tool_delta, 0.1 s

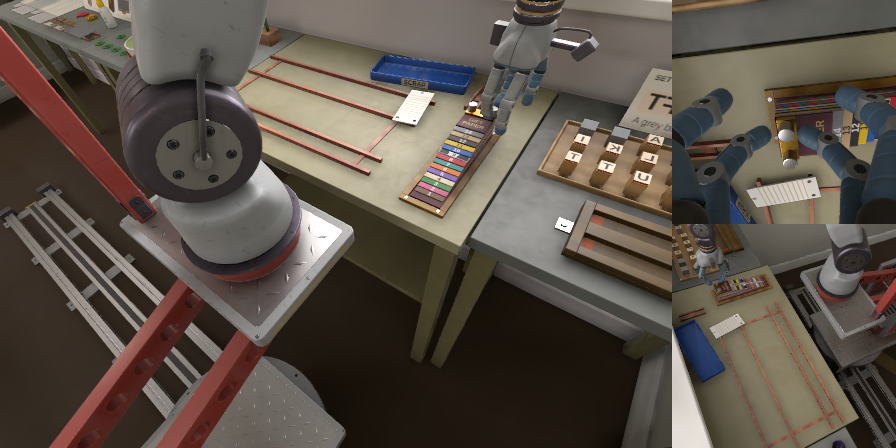R 262 368 521, 1 100 1, -68 1 -74, 83, tips 19 -49 147, 18 50 147, -18 19 146, -18 -20 147. Base. Camera 1225, -9 78 61, 99 11 0

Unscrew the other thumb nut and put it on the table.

R500503503500500517501t500500500i500500500m500500500r500500499 B500500500
